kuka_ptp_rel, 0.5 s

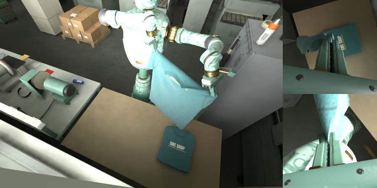R joints 120 -8 -82 87 152 -96 68, 245 167 714, -10 23 -97, 85 -48 -20, 3. L joints 124 63 -108 75 113 -122 -73, 476 585 711, 17 47 -87, 88 -47 -8, 3. Torso joints 646. Base. Camera 1019 372 1283, -55 -21 -81, -38 92 2

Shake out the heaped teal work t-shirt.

R: PTP_REL {A1 0.01, A2 -0.20, A3 -0.02, A4 -0.25, A5 0.03, A6 -0.05, A7 -0.03}
R: GRIP(3.2)
L: PTP_REL {A1 -0.08, A2 0.05, A3 0.04, A4 -0.15, A5 -0.11, A6 0.14, A7 -0.23}
L: GRIP(0.0)
SET_base({forward -6.1, left 13.7, turn_left -1.68})
